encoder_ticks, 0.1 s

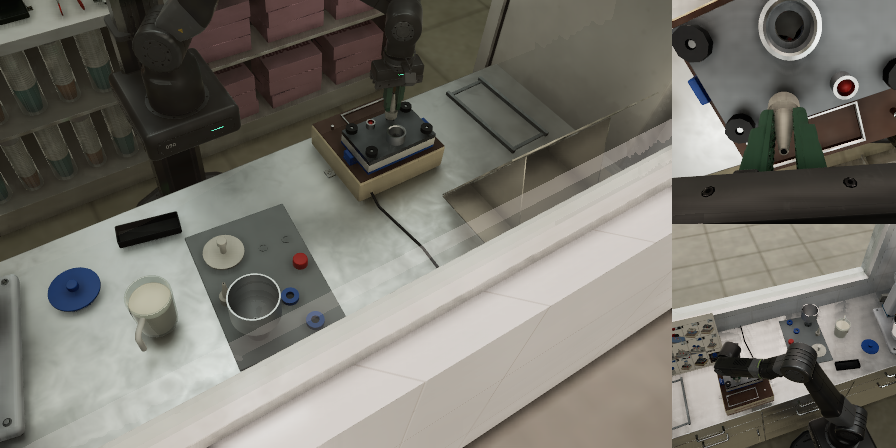R joints -52 42 73 0 64 68, 452 401 158, 0 0 -100, -27 -96 0, 14. Torso joints 491. Base. Camera 1285 -295 1099, -50 34 -80, 52 85 3
1453,2529,2882,2049,2780,2821,14,491,0,0,2048

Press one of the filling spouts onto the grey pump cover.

1453,2535,2885,2050,2772,2822,0,491,0,0,2048
